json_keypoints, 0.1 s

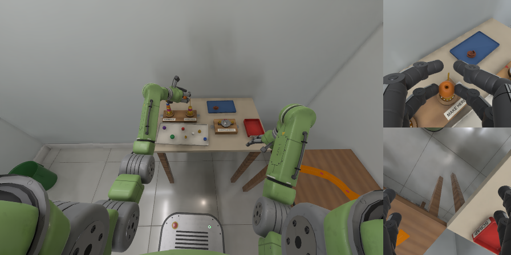R 409 -314 934, 0 0 -100, 78 63 0, 126, tips 18 -74 147, 18 74 147, -18 74 147, -18 -74 147. L 735 61 987, 65 -49 -58, -60 -80 0, 12, tips 18 15 146, 18 -13 145, -18 -18 146, -18 17 147. Base. Camera 106 2 1527, 59 2 -80, 4 -100 0
{"right": {"points": [409.4, -314.8, 1053.9, 352.1, -360.4, 934.0, 465.5, -268.3, 933.8], "thumb": [18.4, -73.8, 146.7], "index": [18.4, 73.7, 146.7], "middle": [-18.4, 73.7, 146.7], "ring": [-18.4, -73.7, 146.7]}, "left": {"points": [657.4, 119.9, 1056.4, 725.9, 48.0, 987.3, 745.0, 73.2, 987.2], "thumb": [18.4, 15.0, 145.9], "index": [18.4, -12.6, 144.9], "middle": [-18.4, -18.1, 146.3], "ring": [-18.4, 17.2, 146.9]}, "base": [0.0, 0.0, 0.000]}

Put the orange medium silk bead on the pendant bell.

{"right": {"points": [409.8, -315.1, 1053.6, 352.5, -360.5, 933.7, 465.9, -268.4, 933.6]}, "left": {"points": [678.9, 95.4, 1051.1, 749.2, 24.9, 982.3, 767.7, 50.5, 982.2], "thumb": [18.4, 14.9, 145.8], "index": [18.4, -12.5, 145.0], "middle": [-18.4, -14.1, 145.0], "ring": [-18.4, 12.7, 145.4]}, "base": [-0.1, -0.1, 0.000]}
